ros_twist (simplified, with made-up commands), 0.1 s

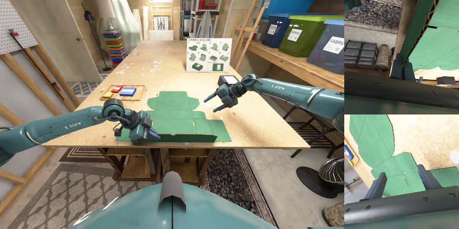R 610 -212 78, 22 60 -77, -27 -72 -64, 70. L 414 66 64, 9 -59 -80, 99 0 12, 3. Base. Head 0 43. Camera 112 0 472, 73 0 -68, 0 -100 0

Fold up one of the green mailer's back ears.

right_twist: {linear: {x: 0.000, y: 0.000, z: 0.000}, angular: {x: 0.00, y: 0.00, z: 0.00}}
right_gripper: {position: 0.070}
left_twist: {linear: {x: -0.002, y: 0.011, z: -0.022}, angular: {x: 0.00, y: 0.00, z: 0.00}}
left_gripper: {position: 0.000}
cmd_vel: {linear: {x: 0.000, y: 0.000}, angular: {z: 0.00}}
head: {pan: 0.00, tilt: 0.00}
